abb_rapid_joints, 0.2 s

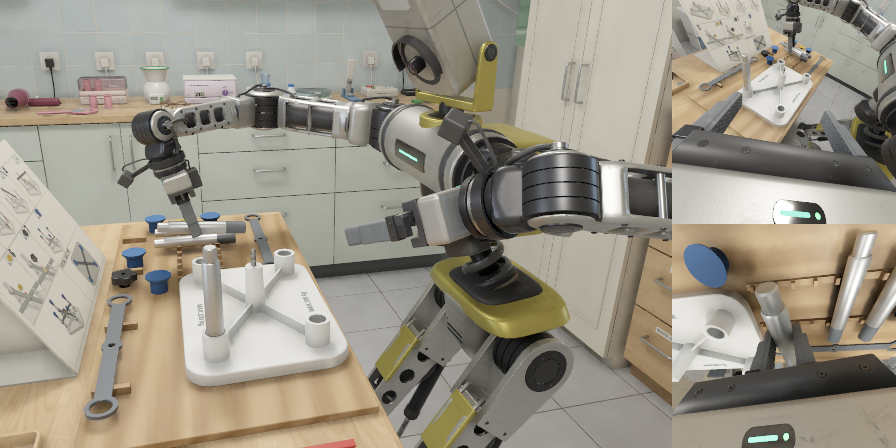R joints 94 43 -93 83 -74 100 36, 457 -229 96, -28 7 -96, 7 -99 -9, 23. L joints 81 125 -66 130 -17 66 -68, 257 286 276, 37 -84 -41, -91 -41 0, 110. Torso joints 326. Base. Camera 507 854 507, -28 -89 -35, -96 30 2
T_ROB_R: MoveAbsJ [94.1,43.2,-93.1,83.1,-73.6,99.8,36.1], vmax, fine, tool0;
T_ROB_R: g_MoveTo 23.4;
T_ROB_L: MoveAbsJ [80.9,125.4,-66.3,130.2,-16.5,66.3,-67.6], vmax, fine, tool0;
T_ROB_L: g_MoveTo 110.0;
Set_torso [325.9];
Set_base [0.0,0.0,0.0];

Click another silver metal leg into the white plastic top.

T_ROB_R: MoveAbsJ [95.1,45.5,-89.6,92.3,-72.9,95.5,36.7], vmax, fine, tool0;
T_ROB_R: g_MoveTo 0.0;
Set_base [0.0,0.1,0.0];
